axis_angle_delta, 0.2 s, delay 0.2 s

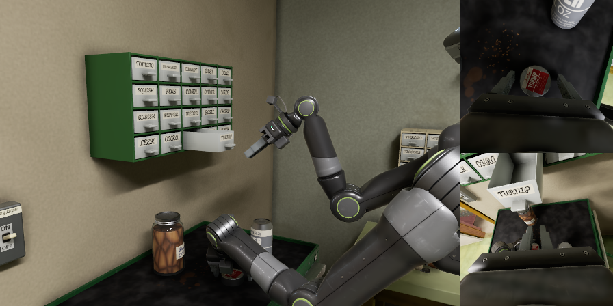R 646 -10 361, 69 30 -65, 25 -95 -18, 14. L 637 83 21, 23 -50 -84, -91 -42 0, 88. Camera 38 852 530, 61 -77 -16, -78 -62 0

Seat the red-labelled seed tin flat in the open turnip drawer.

right position: 0.0 0.0 0.0
left position: 0.0 0.0 0.0; gripper: 5.8
